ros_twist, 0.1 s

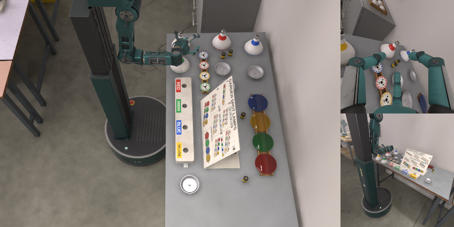R 389 187 206, 66 68 -32, 75 -61 27, 60, tips 0 -38 152, 33 19 152, -33 19 152. Base. Camera 349 -1113 1741, -5 47 -88, 100 5 -3

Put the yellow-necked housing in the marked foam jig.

twist: {linear: {x: -0.129, y: 0.233, z: -0.023}, angular: {x: 0.63, y: 0.03, z: 0.17}}
gripper: {position: 0.060}
thumb: {thumb_x: 0.000, thumb_y: 0.000, thumb_z: 0.000}
index: {index_x: 0.000, index_y: 0.000, index_z: 0.000}
middle: {middle_x: 0.000, middle_y: 0.000, middle_z: 0.000}
cmd_vel: {linear: {x: 0.000, y: 0.000}, angular: {z: 0.00}}
